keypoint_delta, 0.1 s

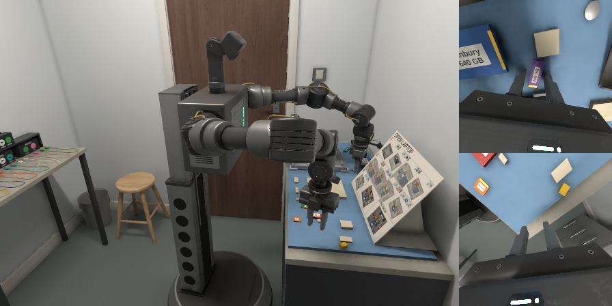R 260 605 777, 0 100 0, 80 0 -60, 31. L 612 685 1301, -1 100 0, -54 0 -84, 37. Base. Camera 1509, -2 40 92, 100 4 0

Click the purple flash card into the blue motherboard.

R500500500 L500500500511500516490500483 B500500500
